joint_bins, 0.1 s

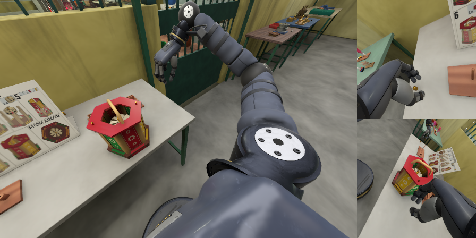R joints 81 66 -53 92 117 -95 -47, 481 -320 271, 0 0 -100, 17 98 0, 14, tips 15 32 124, 24 61 126, 7 61 125, -10 40 66, -21 40 59. L joints 94 82 -97 81 69 -56 38, 540 617 122, 0 -1 -100, -85 -53 0, 28, tips 15 -25 125, 24 -68 126, 6 -68 125, -10 -40 66, -21 -39 59. Torso joints 590. Base. Camera 109 -52 539, 49 -44 -75, -66 -75 0

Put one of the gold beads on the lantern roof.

128 128 128 128 128 128 128 35 128 128 128 128 128 128 128 128 128 128 128 128 128 128 128 124 123 123 114 127 134 135 75 128 128 128 128 128 128 128 128 128 128 128 128 128 128 128 128 128 128 128
